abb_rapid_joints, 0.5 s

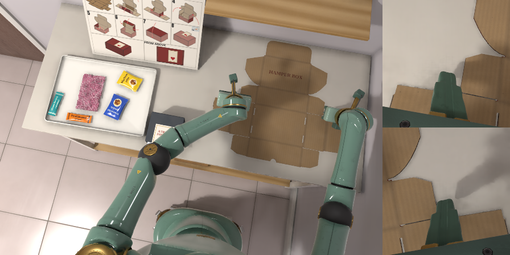R joints 49 23 -10 62 51 -92 26, 657 -386 833, 41 -2 -91, -2 -100 1, 0. L joints 72 -5 -77 48 54 -74 80, 661 -21 834, 54 -1 -84, -1 -100 1, 0. Torso joints 312. Base. Camera 273 60 1923, 21 5 -98, 18 -98 -1
T_ROB_R: MoveAbsJ [49.3,22.7,-9.9,61.8,51.2,-91.9,26.2], vmax, fine, tool0;
T_ROB_R: g_MoveTo 0.0;
T_ROB_L: MoveAbsJ [71.8,-4.8,-77.1,47.6,54.1,-74.5,79.8], vmax, fine, tool0;
T_ROB_L: g_MoveTo 0.0;
Set_torso [311.6];
Set_base [0.0,0.0,0.0];

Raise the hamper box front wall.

T_ROB_R: MoveAbsJ [48.9,22.3,-10.8,58.4,49.4,-86.8,23.7], vmax, fine, tool0;
T_ROB_R: g_MoveTo 0.3;
T_ROB_L: MoveAbsJ [70.3,-6.0,-78.2,43.4,51.2,-68.8,77.5], vmax, fine, tool0;
